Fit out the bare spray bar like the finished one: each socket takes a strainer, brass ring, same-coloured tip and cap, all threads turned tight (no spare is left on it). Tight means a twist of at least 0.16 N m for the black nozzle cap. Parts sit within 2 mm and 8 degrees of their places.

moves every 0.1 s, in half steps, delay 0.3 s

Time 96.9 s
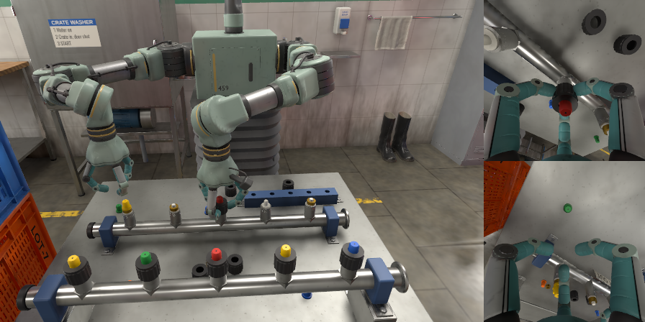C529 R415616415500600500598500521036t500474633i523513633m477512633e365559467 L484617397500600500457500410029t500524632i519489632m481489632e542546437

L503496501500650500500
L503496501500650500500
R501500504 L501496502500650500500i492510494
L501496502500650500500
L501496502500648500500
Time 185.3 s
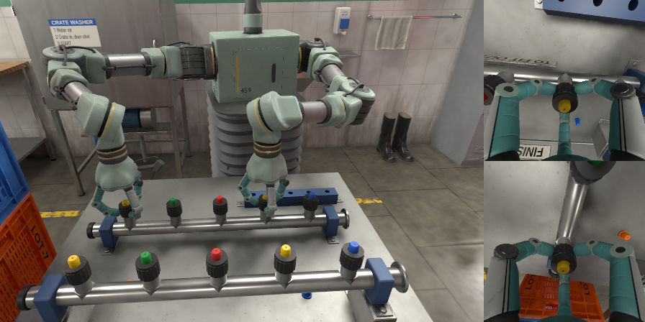C529 R429615393500600500467500406031t500474633i520511633m481512633e386541447 L511615398500600501583500555032t500526633i520488633m480489633e568563439

R501496504500652500500e501508497 L503496503498652501500
R501496504501656502500m506495496 L503496503500656500500
R501494504501658502500t500506497i492496495m507494495 L503496503500656500500
R503496503499658503500i491495495m508494495 L503496503500656500500t500494497i492505495m508504496
R503496503498658501500t500507497i490495495m509493494 L503496503500656500500i491506495m509505495
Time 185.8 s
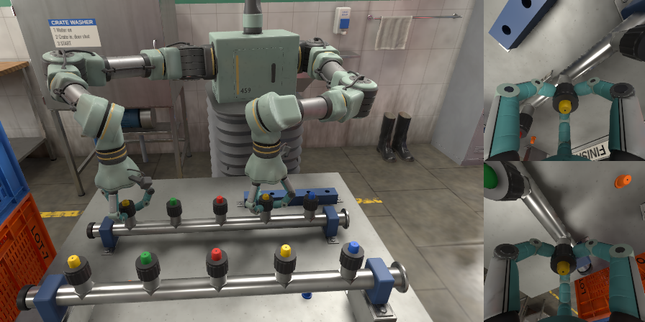C529 R429616393501600501402501479029t500476632i519511632m482511632e386543447 L511616398500600500591500458030t500524632i519489632m481489632e569558439

R503496503498658501500e501512497 L503496503500656500500t500493496i491506494e496478499
R503494503500658500500 L503496501500656500500
R503496503500658500500 L503496501500656500500t500495498i493506496m508504496
R503496501500658500500 L503496501500658500500t500494497i492506495m509505495
R503496501500658500500 L503496501500658500500
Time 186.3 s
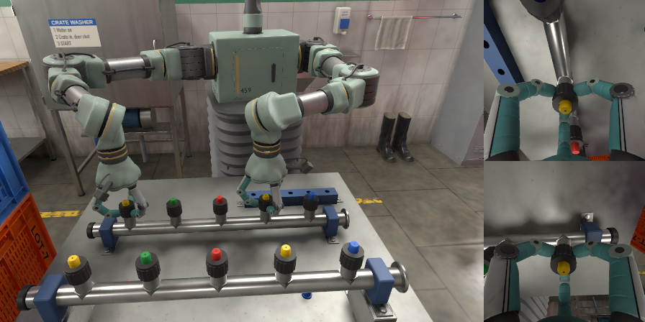C529 R429616393500600500426500567029t500476632i519511632m482511632e385546448 L512616399501600500520500402029t500524632i518488632m481489632e570552439

R503496501500658500500 L503496501500658500500i491507494
R503496501500658500500 L501496502500656500500
R503496501501656502500 L501496502500656500500
R503496501500656500500 L501496502500656500500
R501496502500658500500 L501496502500658500500
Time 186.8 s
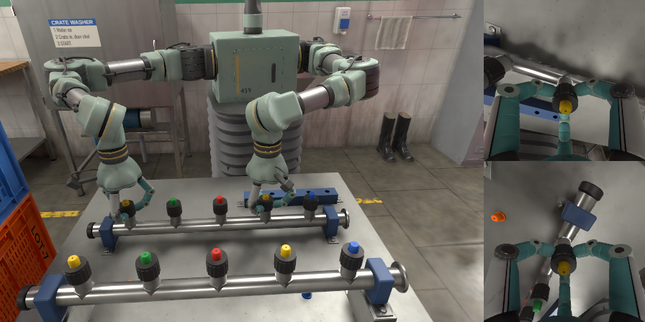C529 R430616393500600500521500598029t500477632i519511632m482511632e385549448 L512616398501600500425500434029t500524632i518488632m481489632e569547439

R501496502500658500500e507512496 L501496502500658500500e492488501
R501496502500658500500 L501496502500658500500
R501496502500658500500 L501496502500656500500
R501496502500658500500 L501496502500656500500
R501496502500658500500 L499496503500656500500
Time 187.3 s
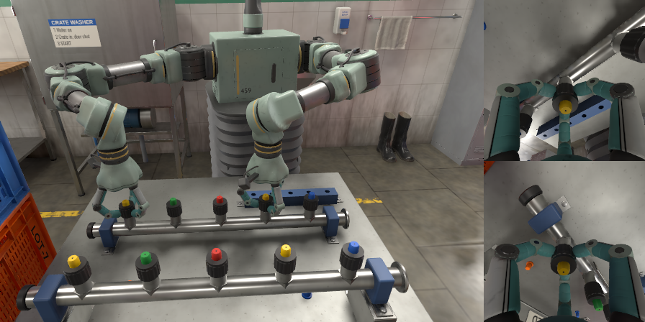C529 R430616393500600500598500521029t500476632i519511632m482511632e385552448 L512616398500600499409500541029t500524632i518488632m481489632e569544439

R501496502500654500500 L499496503500654500500
R501496502500638500500 L499496504500638500500
R501496502500616500500 L501496504500616500500
R501496502500578500500 L501496504500578500500
R501496504500544500500
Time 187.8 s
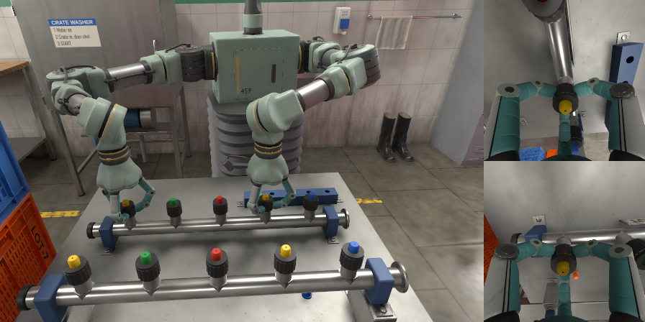C529 R430616393500600500576500434029t500476632i519511632m482511632e385555448 L512616398500600500477500597029t500524632i518488632m481490632e568541439

L501496504500518500500
hold
hold
hold
Rt500505497i493496496m507495496 Lt500495497i494505496m508503496
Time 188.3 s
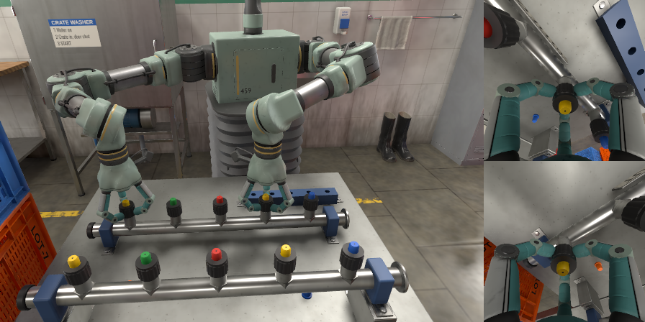C529 R430616393500600500549500413029t500476632i519511632m482511632e385556448 L512616398500600500511500599029t500524632i518488632m481490632e567540439

Rt500502499i497499499m502498499 Lt500498499i498502499m503501499
Rt500499500i501500500m499500500 Lt500501500i501500500m499500500
Rt500498500i502501500m498501500 Lt500502500i502499500m498499500
R501496502500498500500t500496500i503501500m498501500 L501496504500498500500t500503500i503499500m497499500
R501496502500492500500t500496500i504502500m497502500 L501496504500492500500t500504500i503498500m497498500
R501496502500470500500 L501496504500470500500t500503500
R501496502500440500500m497501500e505488496 L503498501500440500500i503498500m498498500e497514499
R501496502500402500500 L503498501500404500500m498499500
R503496501500372500500i501501500m498500500 L503498501500372500500i502500500
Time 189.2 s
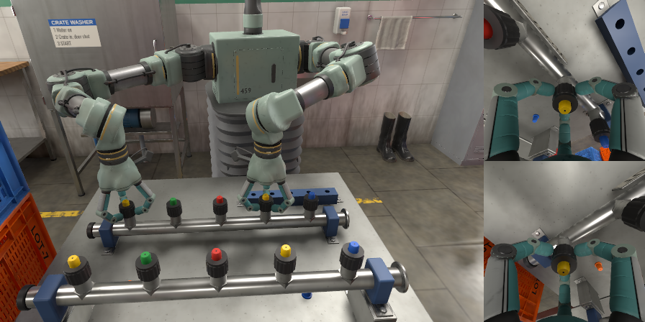C529 R429616393500600501551500414037t500472632i523513632m478513633e385556448 L512616398500600500509500600037t500528632i522487632m477488632e567540439

R503496503500352500500 L501498504500352500500m499499500
R501498504500344500500 L501498504500342500500
R501496504499340498500 L501498504500340500500e499522498
R501496502499338498500 L501496504500338500500t500500501
R501496502499338498500 L501496504500338500500
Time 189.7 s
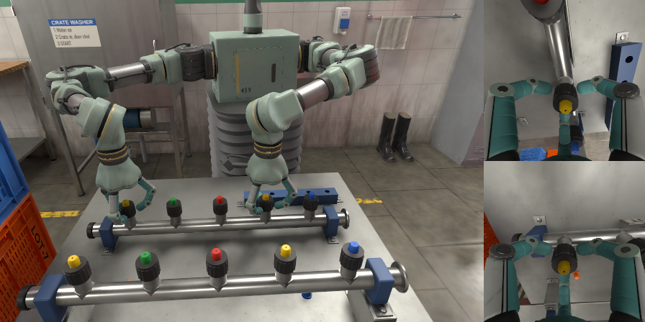C529 R430616393500600501595500468041t500471632i524514633m476514633e385553447 L512616398500600500442500581041t500529632i524486632m475486633e568542439

R501496504500338500500e505482496 L501498504500336500500
R501496504498338501500 L503498503499338498500
R503496503498336501500 L503498503499338498500e497528499
R503498501500336500500 L501498504499338498500
R501498502500336500500 L501498504500336500500
